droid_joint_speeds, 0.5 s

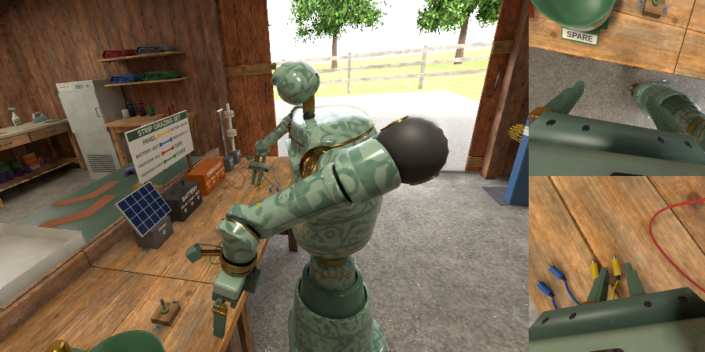R joints 76 99 -108 90 148 -54 -80, 316 -543 20, 26 41 -87, 83 -56 -2, 28. L joints 37 125 -48 131 121 -54 11, 316 455 198, 23 -8 -97, -30 -95 1, 110. Torso joints 306. Base. Camera 203 870 669, 4 -92 -40, -100 0 -9

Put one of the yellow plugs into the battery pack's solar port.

[-0.01, -0.03, -0.02, -0.02, 0.02, 0.03, -0.04, 1.00, 0.00, 0.00, 0.00, 0.00, 0.00, 0.00, 0.00, 0.00, 0.000, 0.000, 0.000, 0.000]
